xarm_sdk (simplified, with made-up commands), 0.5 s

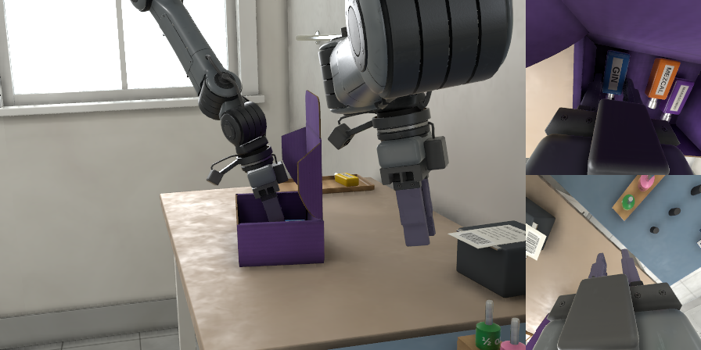R 208 -153 938, 14 -11 -98, -66 -75 -1, 30. L 172 310 824, 28 -7 -96, -24 -97 0, 41. Base. Camera -196 -833 1182, 28 94 -21, 96 -29 -3
right.set_servo_cartesian([208.5, -153.4, 937.5, -179.6, -10.2, -41.1])
right.set_gripper_position(269)
left.set_servo_cartesian([171.5, 310.3, 823.6, 179.9, -17.1, -14.1])
left.set_gripper_position(371)
base.move(0.0, 0.0, 0.0)

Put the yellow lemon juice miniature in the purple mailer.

right.set_servo_cartesian([208.6, -153.4, 937.6, -179.6, -10.2, -41.1])
left.set_servo_cartesian([171.0, 313.4, 879.1, 179.9, -17.1, -14.1])
left.set_gripper_position(416)
base.move(0.1, -0.2, 0.0)
